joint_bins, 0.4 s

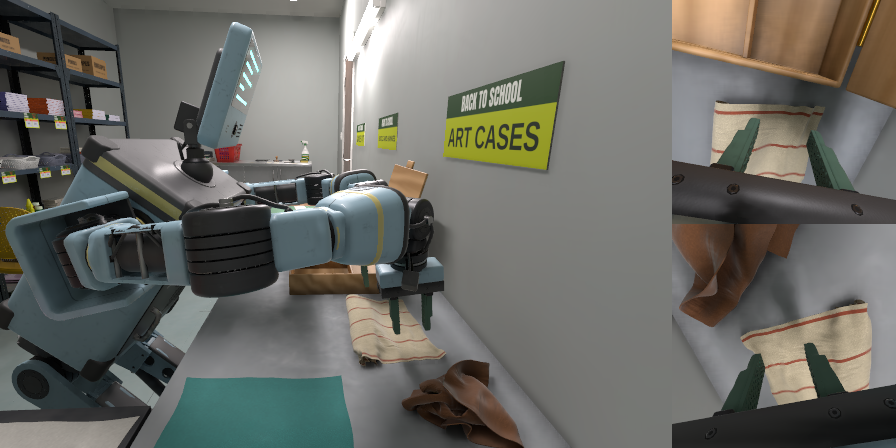R joints 140 35 -102 84 100 -81 -48, 622 -198 67, 12 6 -99, -99 -10 -12, 46. L joints 132 11 -88 79 88 -92 -15, 581 14 67, 13 2 -99, 99 11 14, 54. Torso joints 274. Base. Camera 495 -791 398, -3 97 -23, 100 3 2

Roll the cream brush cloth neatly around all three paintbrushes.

134 147 129 163 136 116 144 106 126 133 135 146 143 122 143 125 129 128 128 128
